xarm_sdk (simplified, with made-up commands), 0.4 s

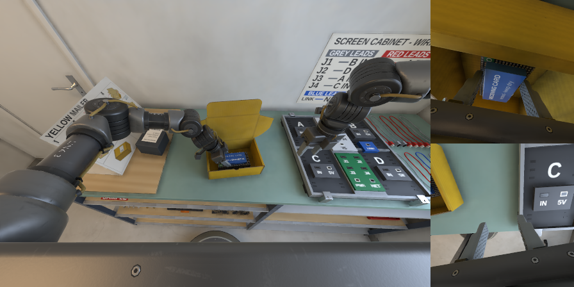R 439 -356 191, 0 0 -100, 12 -99 0, 50. L 502 -57 47, 8 -50 -87, 99 11 2, 64. Base. Head 0 52. Camera 125 -1 646, 62 0 -79, 0 -100 0
right.set_servo_cartesian([439.4, -356.3, 191.0, -179.7, 0.1, 7.1])
right.set_gripper_position(384)
left.set_servo_cartesian([501.7, -57.3, 47.5, 178.4, 30.1, 95.6])
left.set_gripper_position(493)
base.move(0.0, 0.0, 0.0)
head.move(-0.1, 52.0)

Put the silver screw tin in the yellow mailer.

right.set_servo_cartesian([439.5, -356.2, 191.2, -179.8, 0.1, 7.1])
left.set_servo_cartesian([502.2, -56.6, 61.9, 178.6, 30.1, 95.7])
left.set_gripper_position(548)
base.move(-0.1, 0.0, 0.0)
